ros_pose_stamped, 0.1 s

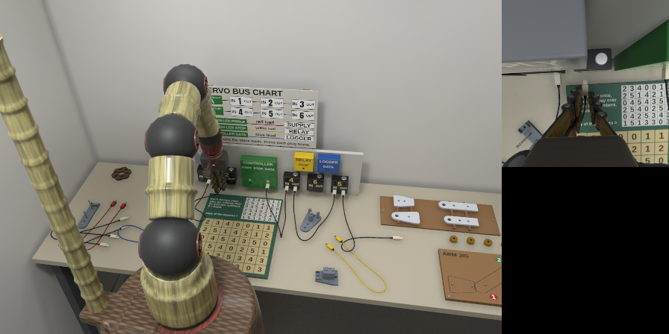R 716 167 72, 17 2 -99, 8 -100 0, 12. Base. Camera -543 -373 1264, 74 24 -63, 27 -96 -5
pose: {position: {x: 0.7159, y: 0.1675, z: 0.0718}, orientation: {x: -0.996, y: -0.038, z: -0.085, w: 0.005}}
gripper: {position: 0.0118}
base: {forward: 0.0000, left: 0.0000, turn_left: 0.000}

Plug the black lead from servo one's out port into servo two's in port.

pose: {position: {x: 0.7228, y: 0.1689, z: 0.0666}, orientation: {x: -0.995, y: -0.042, z: -0.090, w: 0.005}}
gripper: {position: 0.0000}
